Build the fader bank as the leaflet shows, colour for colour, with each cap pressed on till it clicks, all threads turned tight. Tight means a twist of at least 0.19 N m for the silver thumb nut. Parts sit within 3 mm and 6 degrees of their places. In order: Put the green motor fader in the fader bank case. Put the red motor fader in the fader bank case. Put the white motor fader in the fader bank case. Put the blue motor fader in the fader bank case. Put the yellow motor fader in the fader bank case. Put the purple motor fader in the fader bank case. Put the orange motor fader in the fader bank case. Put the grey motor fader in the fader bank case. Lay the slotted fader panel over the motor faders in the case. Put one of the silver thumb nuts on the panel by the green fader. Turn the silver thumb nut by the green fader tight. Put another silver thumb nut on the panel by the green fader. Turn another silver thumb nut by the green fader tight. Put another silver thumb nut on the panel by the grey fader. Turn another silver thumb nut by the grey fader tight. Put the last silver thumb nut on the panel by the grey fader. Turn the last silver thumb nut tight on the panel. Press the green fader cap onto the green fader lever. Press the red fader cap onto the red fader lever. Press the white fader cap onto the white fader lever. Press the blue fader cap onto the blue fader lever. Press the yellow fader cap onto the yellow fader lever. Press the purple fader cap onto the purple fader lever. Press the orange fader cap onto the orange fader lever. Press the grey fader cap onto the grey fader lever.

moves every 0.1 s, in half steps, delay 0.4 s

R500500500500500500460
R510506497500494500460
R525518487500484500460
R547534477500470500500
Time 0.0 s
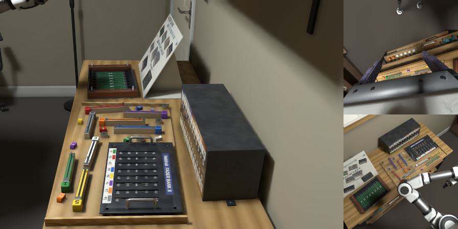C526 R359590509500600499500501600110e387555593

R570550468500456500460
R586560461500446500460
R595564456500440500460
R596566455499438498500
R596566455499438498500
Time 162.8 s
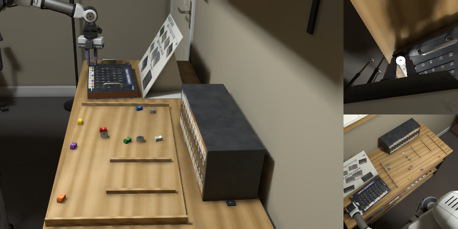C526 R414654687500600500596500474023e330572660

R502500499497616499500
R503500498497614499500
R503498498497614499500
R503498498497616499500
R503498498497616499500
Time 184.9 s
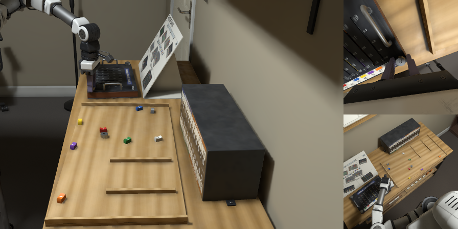C526 R427654612500600500511500401030e354571660

R500500500503386501500e502496499
R500500500503384501500
R502500499500384500469
R500500500500386500500
R500500500500402500500e500496500
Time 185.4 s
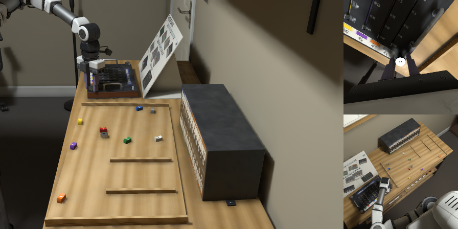C526 R427654612500600500593500464030e354569659

R500500500500482500500
R500500500500568500500
R501500502500608500500
R501500502500614500500
R501500502500616500500
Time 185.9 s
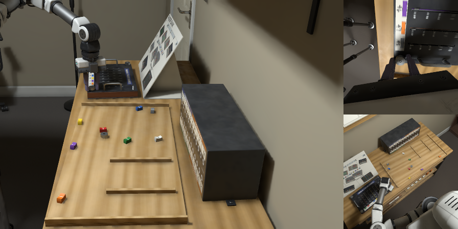C526 R427654612500600500592500540024e355568659

R503500501499616498500
R503500501499616498500
R503500501500616500500e499512503
R503500501498618501500
R504500500497618499500
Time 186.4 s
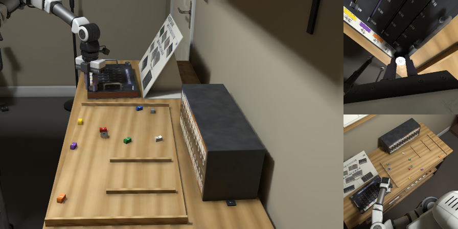C526 R427654612500600500581500441023e354569659

R504500500499616498500
R504500500499616498500
R504500500497616499500
R503500498497616499500
R503500498497616499500
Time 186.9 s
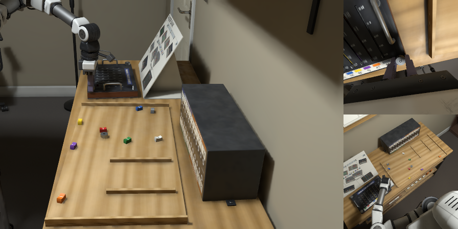C526 R427654612499600501485500401023e354571660

R503500498497618499500
R503500498497618499500
R502500496498616501500
R502500496498616501500e501512502
R502500496498616501500
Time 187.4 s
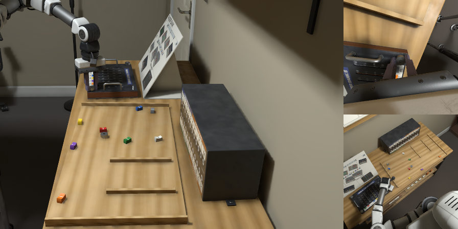C526 R427654612500600501405500468023e354572660

R501500497498616501500
R501500497498618501500
R501500497498618501500
R501500497498616501510
R499500498498616501507
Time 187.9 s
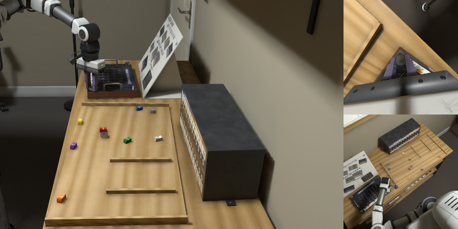C526 R427654612500600500427500568023e353573660

R499500498498606501500
R499500498500566500500
R500500500500524500500
hold
hold
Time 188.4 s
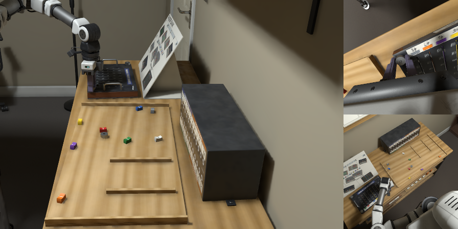C526 R427654612500600500526500597033e354574660

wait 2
R500500500500452500500
R500500500500404500500
R500500500502386499500e498502501
R500500500502384499500
R500500500500384500500
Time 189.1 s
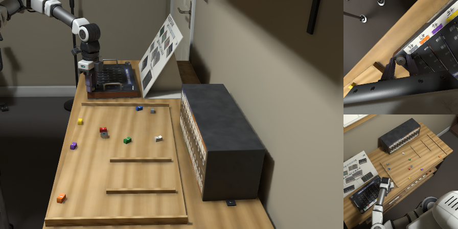C526 R427654612500600500531500595030e354574660

R500500500500386500500
R500500500500386500500
R500500500500384500500
R500500500500384500500
R500500500500386500500e500502500
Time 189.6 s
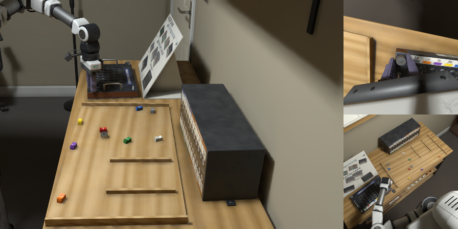C526 R427654612500600500431500573030e354573660

R500500500500386500500
R500500500500384500500
R500500500502384499500
R500500500502386499500
R500500500500386500500e500500500
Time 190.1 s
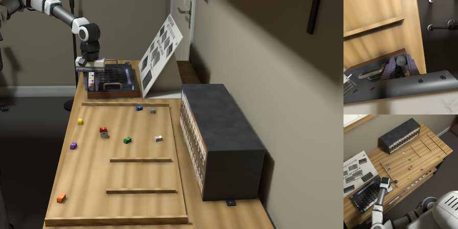C526 R427654612500600500404500473030e354572660

R500500500500384500500
R500500500500384500500
R500500500500386500500
R500500500500386500500
R500500500500386500500
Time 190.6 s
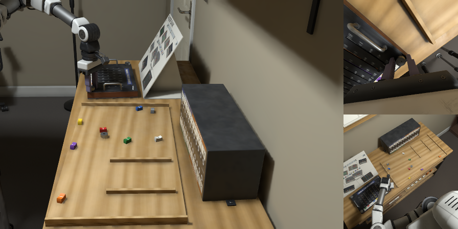C526 R427654612500600500479500402030e354571660

R500498500501384502500e502496499
R500498500501384502500
R502500499502386499500
R500500500502386499469e502498499
R500500500500386500500
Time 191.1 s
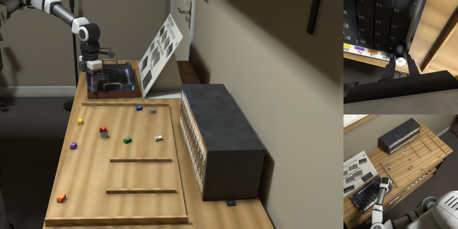C526 R427654612500600500577500436030e354569659

R500500500500400500500
R500500500500480500500
R500500500500568500500
R501500502500608500500
R501500502500616500500
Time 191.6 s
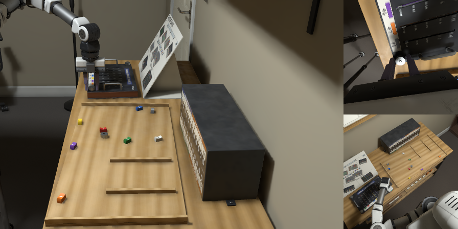C526 R427654612500600500593500537030e355568659

R503500501500616500500
R503500501498616501500
R503500501498616501500
R503500501499616498500
R503500501499616498500e497510502
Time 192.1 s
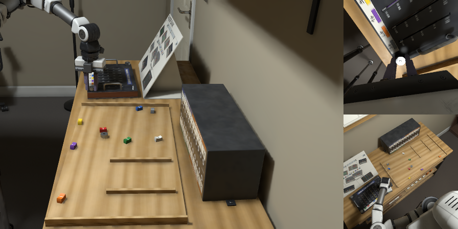C526 R427654612500600500595500470023e354569659

R504500500499616498500
R504500500499618498500
R504500500497618499500
R503500498497616499500
R503500498497616499500
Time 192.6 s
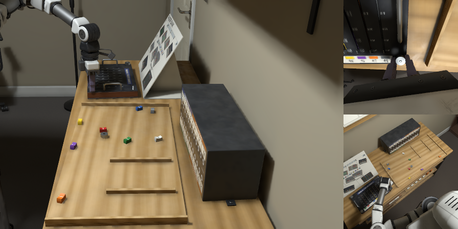C526 R427654612500600500518500402023e354571660

R503500498497616499500
R503500498498616501500
R503500498498616501500
R503500498498616501500
R502500496498616501500e498510504
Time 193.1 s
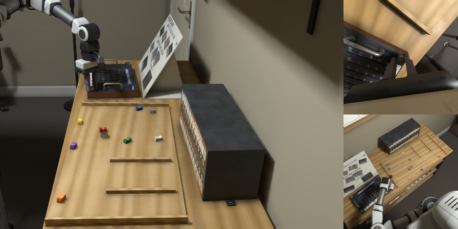C526 R427654612500600500421500439023e354571660

R501500497498618501500
R501500497498618501500
R501500497498616501500
R501500497498616501500
R501500497498616501510
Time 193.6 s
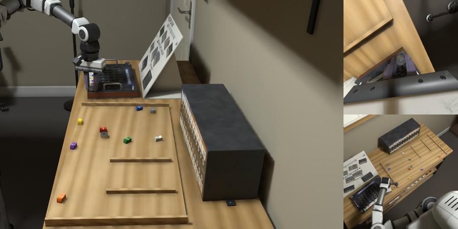C526 R427654612500600501409500542023e354573660

R501500497498616501507
R501498497498600501500
R500498500498520501500
R500498500500432500500e497506502
R500500500500392500500
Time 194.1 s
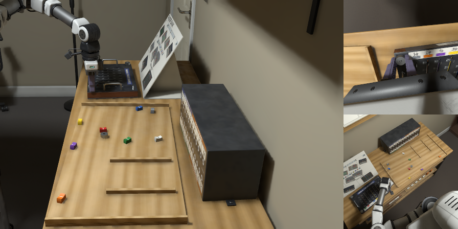C526 R427654612500600500495500600023e354573660

R500502500500384500500
R500500500500384500500
R500500500502386499500
R500500500502386499500
R500500500500384500500
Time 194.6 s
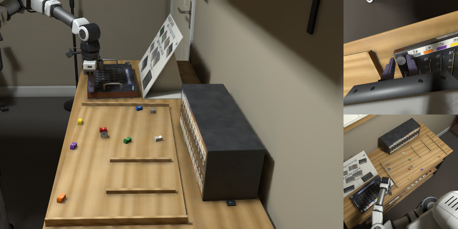C526 R427654612500600500469500595030e354574660

R500500500500384500500e497500502
R500500500500386500500
R500500500500386500500
R500500500500384500500
R500500500500384500500e500500500
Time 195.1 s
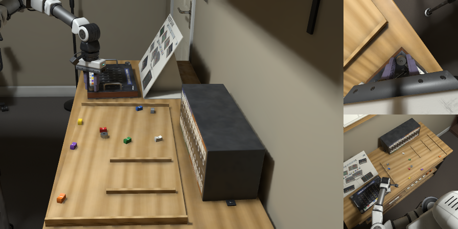C526 R427654612500600500401500516030e354572660

R500500500500386500500
R500500500502386499500
R500500500502384499500
R500500500500384500500
R500500500500386500500
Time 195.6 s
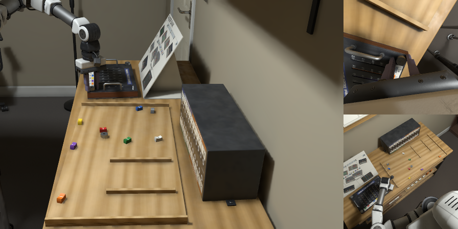C526 R427654612500600500440500420030e354572660

R500500500500386500500e502500499
R499500498500386500500
R500500500500384500500
R500500500501384502500
R500500500501386502500
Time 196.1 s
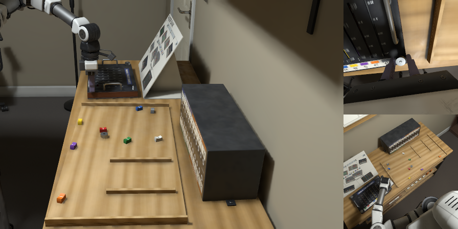C526 R427654612500600500543500410030e354570660

R500500500500386500469e499496498
R500500500502384499500
R500500500502392499500
R500500500500434500500
R500500500500476500500
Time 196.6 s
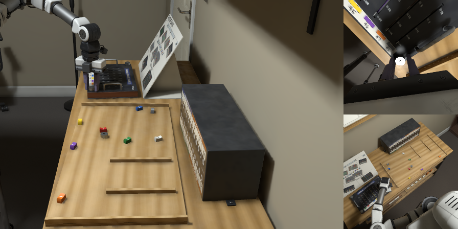C526 R427654612500600500600500496030e355569659

R501500502500496500500
hold
hold
hold
R500500500500550500500e499510503
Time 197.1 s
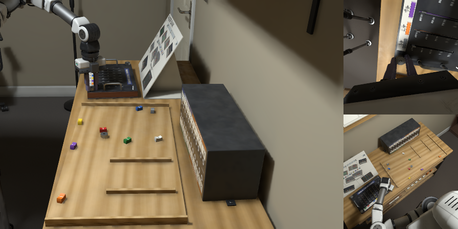C526 R427654612500600500583500556023e355567659

R500500500500598500500
R501500502500614500500
R501500502498614501500
R503500501498614501500
R503500501500616500500
R503500501500616500500
